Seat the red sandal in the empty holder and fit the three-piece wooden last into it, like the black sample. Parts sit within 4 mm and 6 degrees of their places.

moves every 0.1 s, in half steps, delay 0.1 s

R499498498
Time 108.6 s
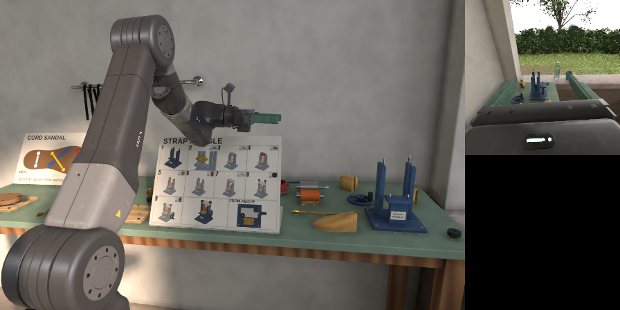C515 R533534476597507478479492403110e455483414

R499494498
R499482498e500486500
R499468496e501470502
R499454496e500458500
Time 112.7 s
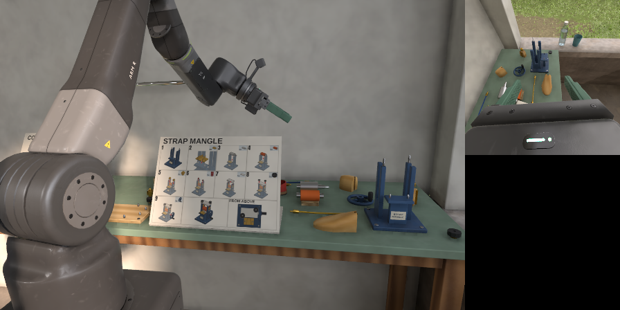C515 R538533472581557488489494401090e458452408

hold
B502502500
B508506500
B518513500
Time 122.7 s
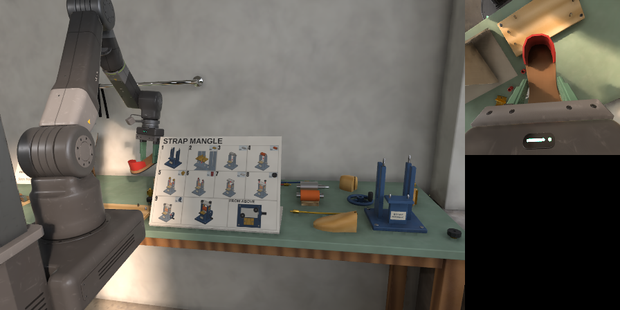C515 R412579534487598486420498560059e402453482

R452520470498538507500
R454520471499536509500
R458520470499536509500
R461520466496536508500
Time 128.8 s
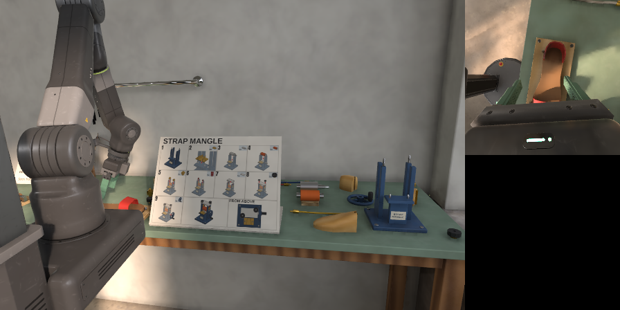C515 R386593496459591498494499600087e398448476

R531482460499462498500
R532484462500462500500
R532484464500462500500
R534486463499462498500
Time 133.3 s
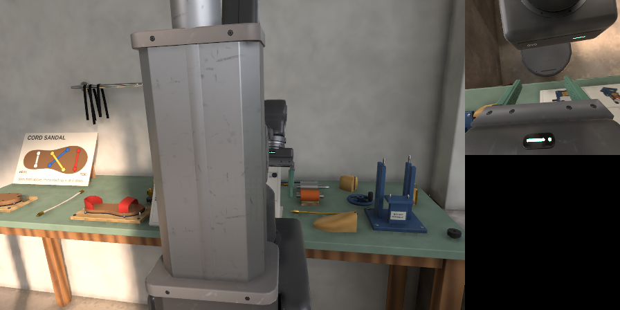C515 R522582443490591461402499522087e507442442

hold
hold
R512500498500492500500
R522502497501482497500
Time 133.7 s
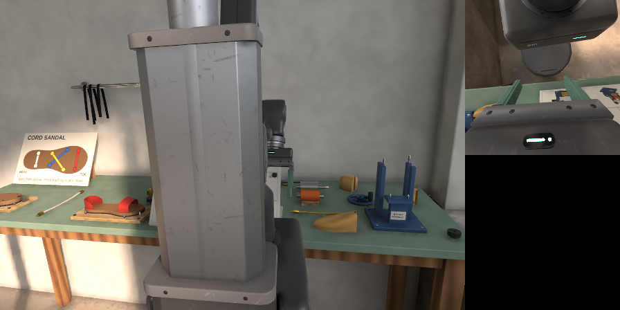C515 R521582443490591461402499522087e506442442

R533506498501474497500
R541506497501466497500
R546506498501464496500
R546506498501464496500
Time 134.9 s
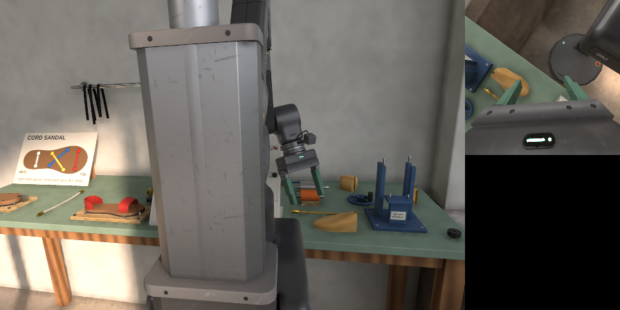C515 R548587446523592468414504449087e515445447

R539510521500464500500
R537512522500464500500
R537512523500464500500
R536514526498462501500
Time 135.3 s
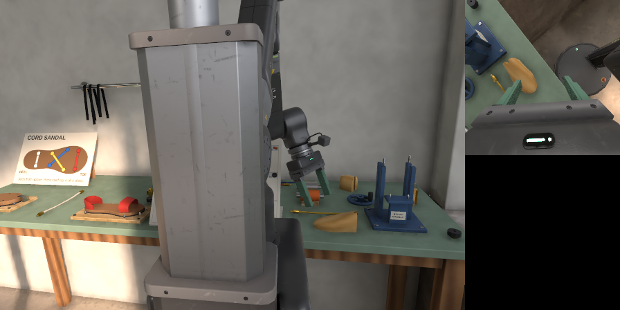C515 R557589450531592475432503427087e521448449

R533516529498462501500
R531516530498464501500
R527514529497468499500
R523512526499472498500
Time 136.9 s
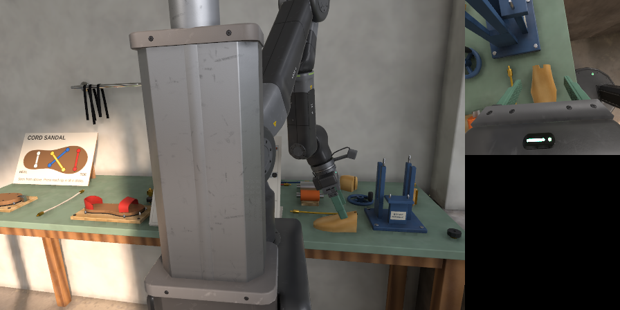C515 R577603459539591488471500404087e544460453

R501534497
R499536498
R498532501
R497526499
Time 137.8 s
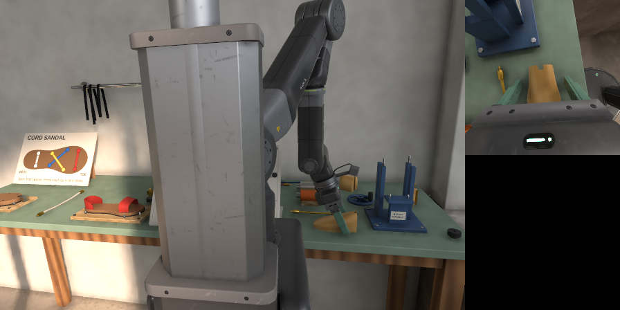C515 R578614458539591489471500404087e555471456

hold
R496498499
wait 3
R499498498500500500460
R499498498500500500460
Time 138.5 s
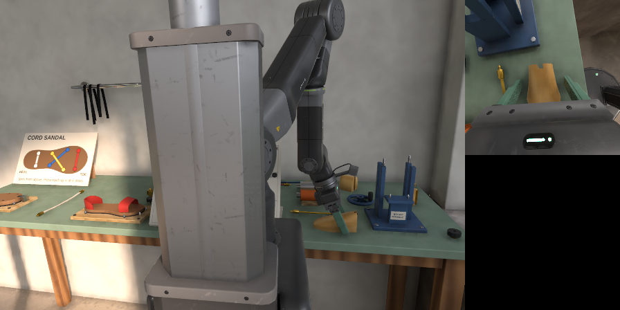C515 R578614459539591489471500404087e555470457

R498498501500500500460
hold
R497498499500500500460
R499498498500500500460
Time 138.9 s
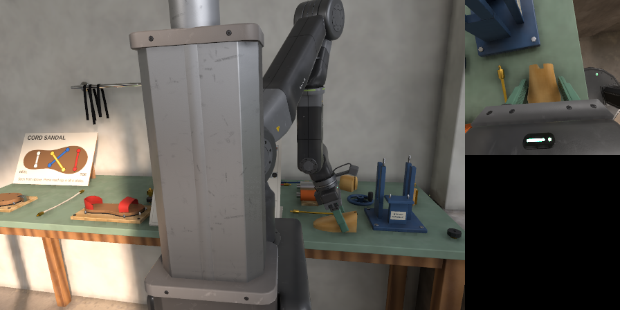C515 R578614459539591488471500404059e554470457

R499498498500500500490
R497498499500500500490
R497486499500500500490
R497464499
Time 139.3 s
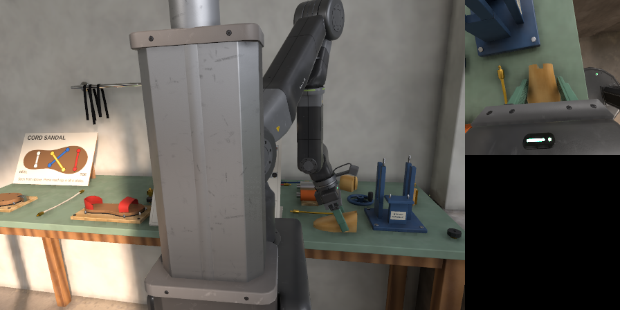C515 R578614459539591488471500404059e554470457

R500444500501502497500
R501432502505506496500
R503426509509512495500
R506428519511518494500
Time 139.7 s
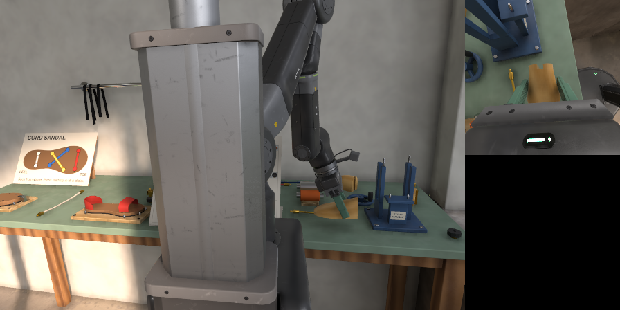C515 R579601459540591490468503405059e547461452

R507434527513524494500
R506438532513526494500
R506440538511528494500
R504442545511530496500
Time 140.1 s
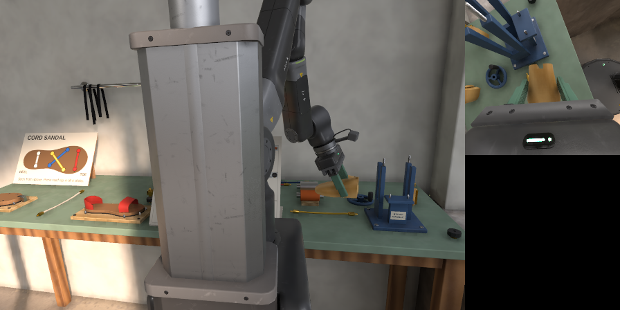C515 R581587466542590491452513413059e534451447

R498446551510534499500
R492450559509536501500
R484458566506536504500
R475468571504536505500
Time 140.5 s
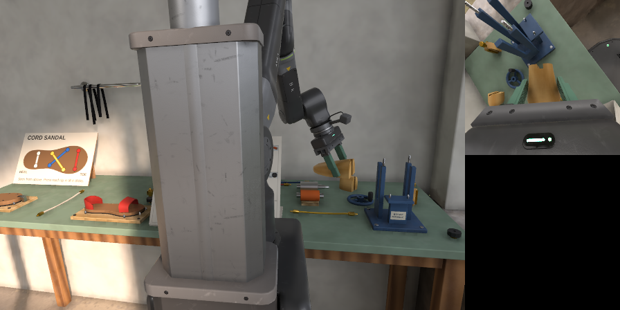C515 R580576478539591487432519430059e525447446

R465476573502538506500
R456482571502538506500
R445488569500536506500
R432492567499536504500
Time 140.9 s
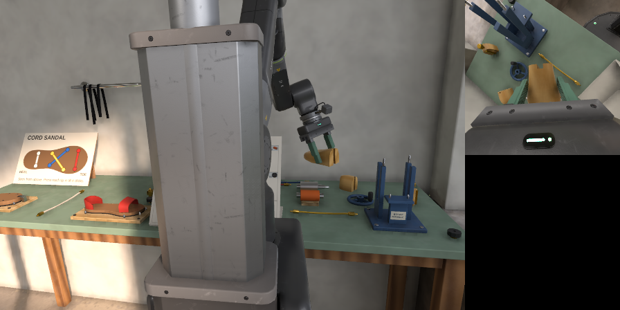C515 R572572494530593478414517452059e520450452

R420496563499536504500
R411500557501536504500
R405502550501536504500
R398504542501534504500
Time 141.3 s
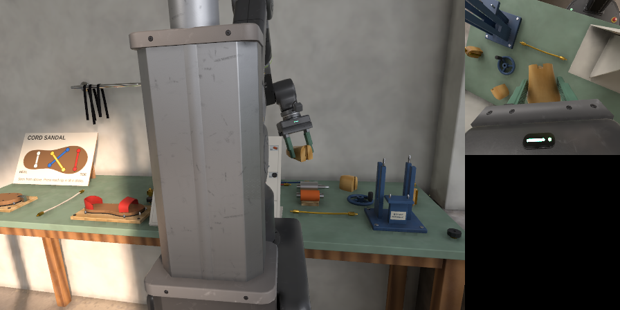C515 R554571508521593471404514478059e514455461

R396506537501532504500
R395506533501532504500
R394506531501532504500
R396506528501530504500
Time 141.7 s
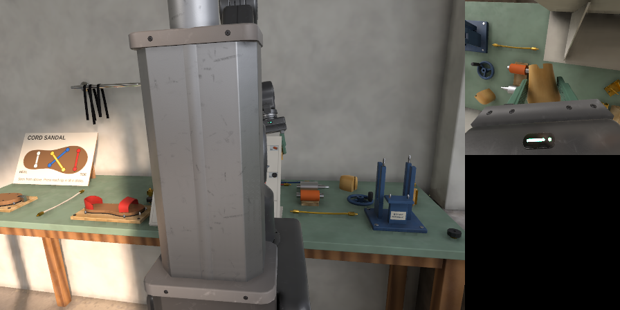C515 R531573516511594468401512502059e505459466

R395508526501530502500
R394508525501530502500
R394508523501530502500
R394508523501530502500
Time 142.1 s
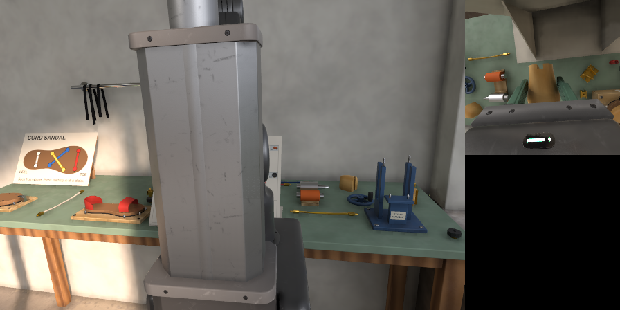C515 R507575523502594466404511524059e495462470

R393508521501530502500
R393510521501528502500
R395510520501528502500
R394510518501530502500
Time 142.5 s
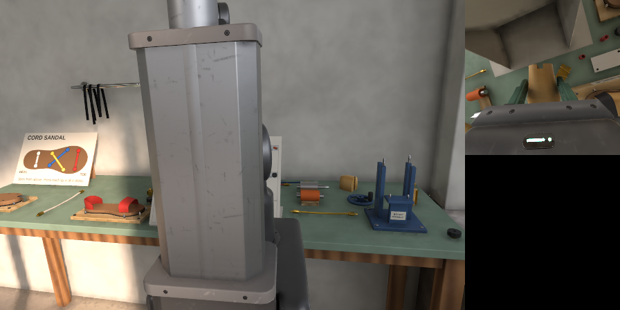C515 R483577528494594466411510545059e485466472

R394510516503530501500
R394510516503530501500
R394510516501530502500
R394512516501530502500
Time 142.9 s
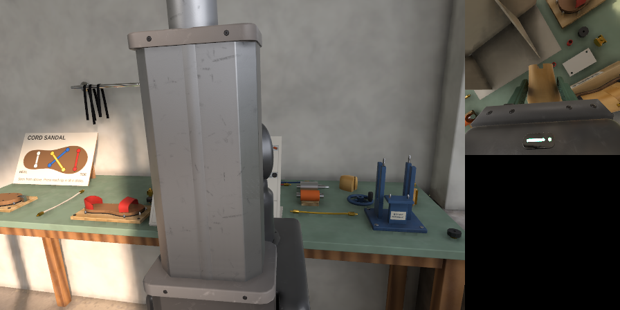C515 R459580532486594469423510563059e475470474

R395512514503530501500
R394514512503532501500
R395514507501532504500
R396516503503532503500
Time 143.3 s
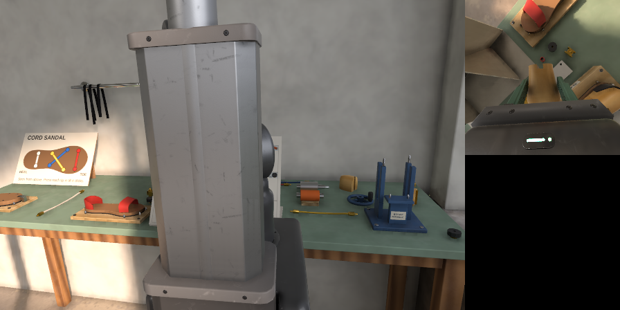C515 R435583535478594473440509579059e465475474

R395514495503534501500
R396514484503536501500
R399512475505536503500
R403510463506536504500
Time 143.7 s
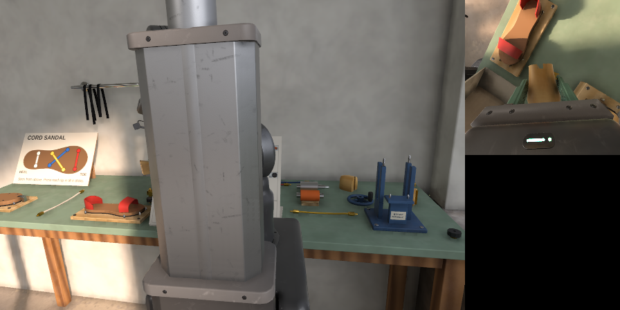C515 R411587533471594480462508592059e455478472

R410508452506538504500
R418508443505538503500
R424510435503536503500
R429514431504536505500
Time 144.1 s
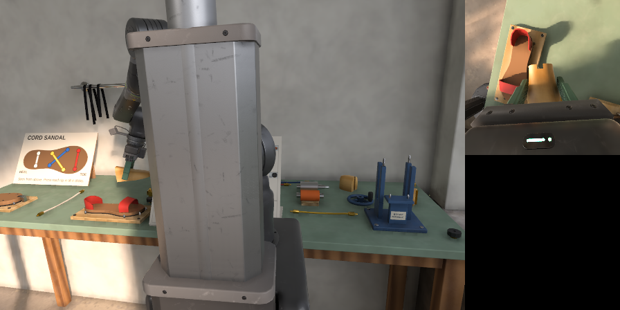C515 R391589522465594492489504599059e445475463

R437518432506536506500
R447518435506532504500
R460516448504524505500
R473512463501516504500
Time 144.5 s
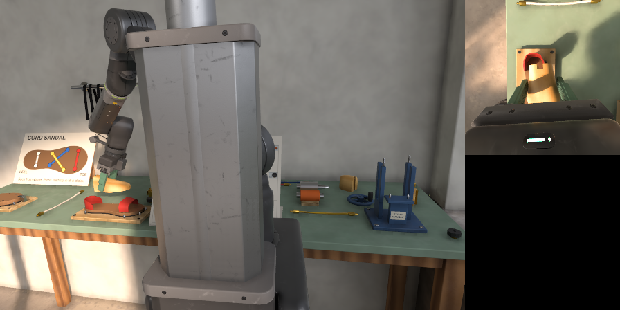C515 R378594508462592505514501599059e437472452

R486506477501510502500
R496500489501504502500
R501498497
hold
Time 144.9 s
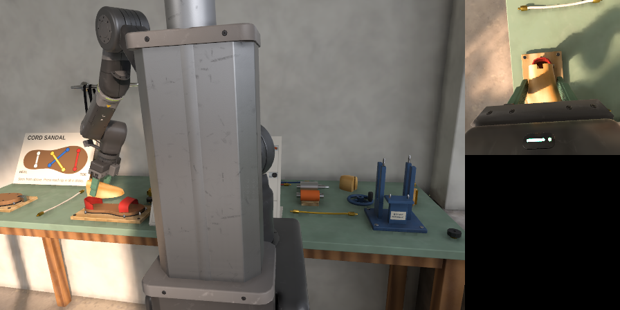C515 R375595504460591508521500598059e434471449

hold
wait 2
R506498498
hold
hold
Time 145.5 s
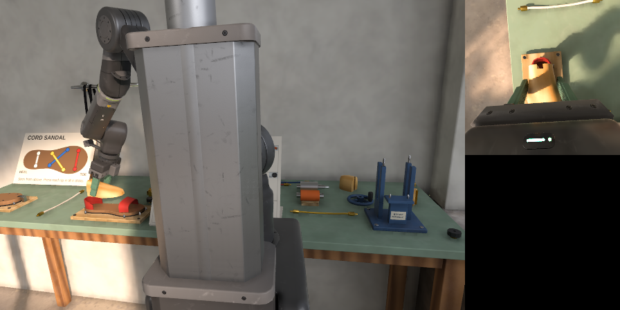C515 R375596504460591508520500598059e434471449

R501496497
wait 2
R501496497502500506500
R499496498503500514500
R500496500503500516500
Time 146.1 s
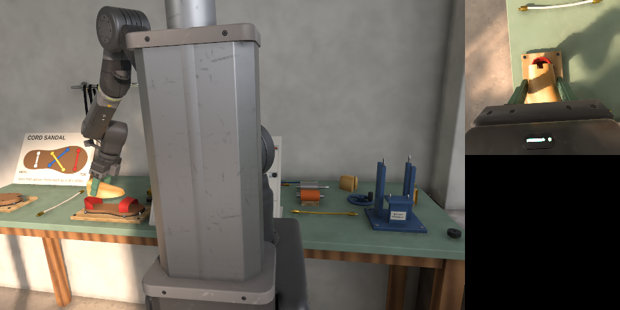C515 R375595504459591508520500598059e435471449

R502498499503500516500
R499500498503500514500
R499504498502500512500
R502516499503500508500
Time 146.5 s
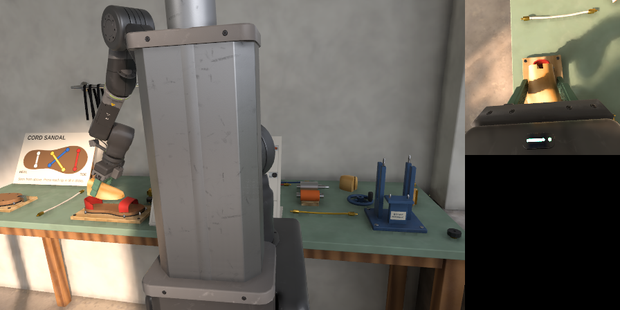C515 R375596504449585510520500598059e437471451

R506526498
R515530495
R523526492499500496500
R525518492497500492500
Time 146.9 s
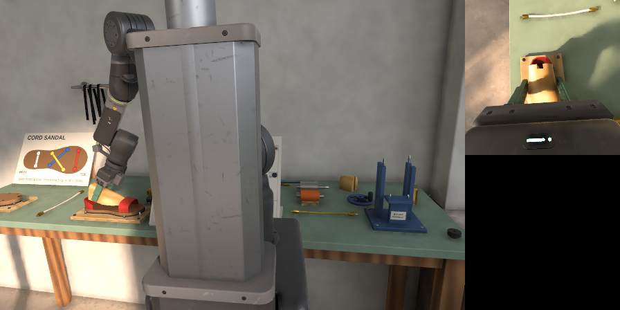C515 R376601504446583511520500598059e436473453

R523512494498500488500
R518510496498500488500
R513508496499500490500
R513506496499500490500
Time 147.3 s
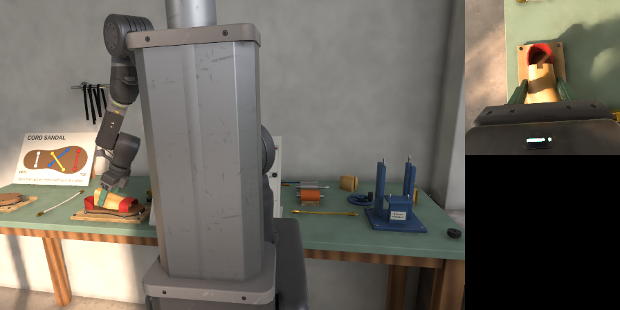C515 R380605503452587510520500598059e436475454

R513506496499500490500
R517506494499500490500
R523504492
R527500493499500496500
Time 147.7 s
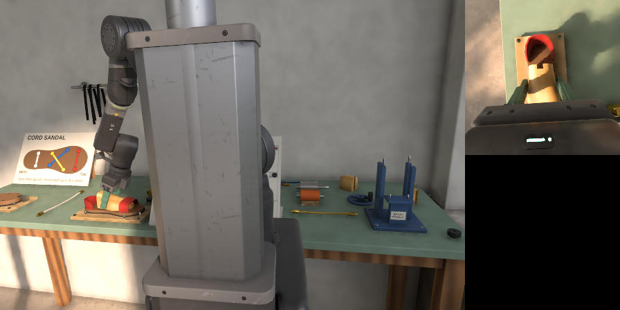C515 R383607502459591508520500598059e434475453

R529498492
R527498493
R523500492
R513498496
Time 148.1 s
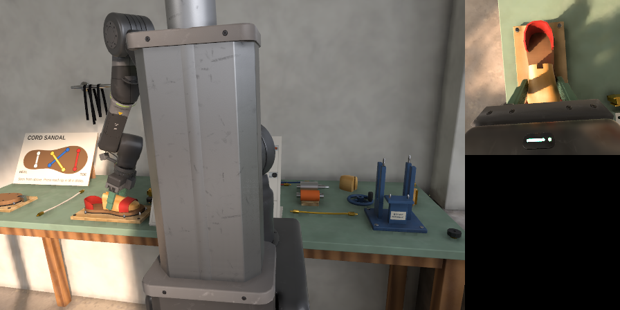C515 R389607501460592508520500598059e436474453

R506498498
hold
hold
R502498499501500502523
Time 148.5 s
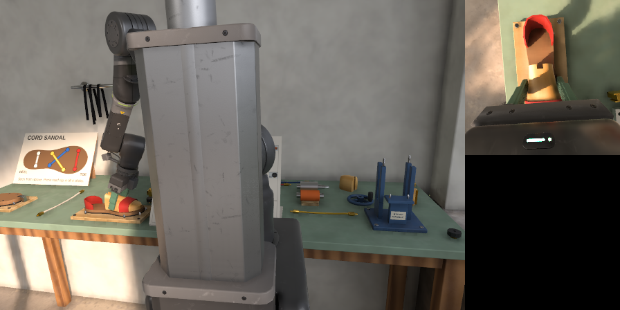C515 R390607501461592508520500598059e437473454

hold
R501498497500500500500
hold
hold
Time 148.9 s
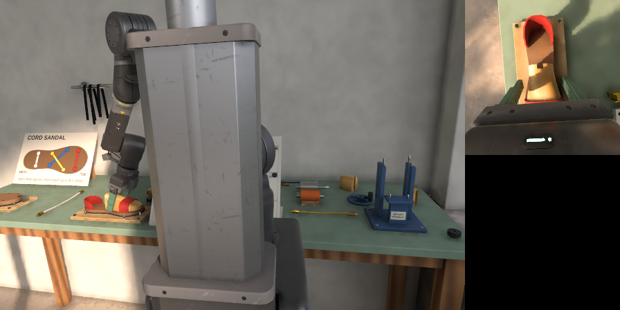C515 R390607501460591508520500598082e437473454

hold
R502496499
R502480499
R502460499
R501448497
R501446497
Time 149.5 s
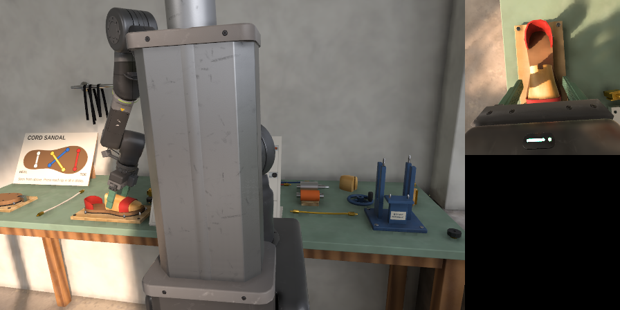C515 R390603501460591508520500598082e439470452

R502456499
R502470499
R501486497
hold
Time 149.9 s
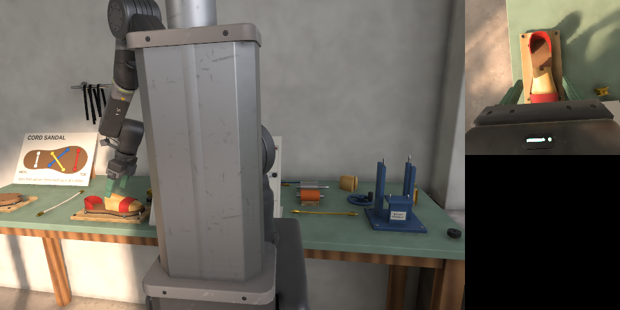C515 R391594501460591508520500598082e442465449

hold
hold
R503474514500502500494
R506450530498504501500
